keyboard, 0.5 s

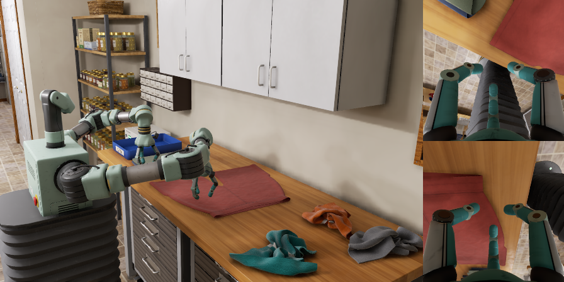R -39 670 1532, 0 100 0, -100 0 1, 48, tips 0 -37 146, 26 15 146, -26 15 146. L -316 637 1827, -1 100 0, 100 1 -1, 49, tips 0 37 146, 26 -15 146, -26 -15 146. Base. Camera 765, 0 28 96, 100 -1 0

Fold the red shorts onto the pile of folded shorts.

R> d33 f21 w2 q17 z2 thumb 0 -5 2 index 15 9 6 middle -16 9 6 L> d27 f38 w9 q18 thumb 0 5 2 index 14 -9 6 middle -14 -9 6
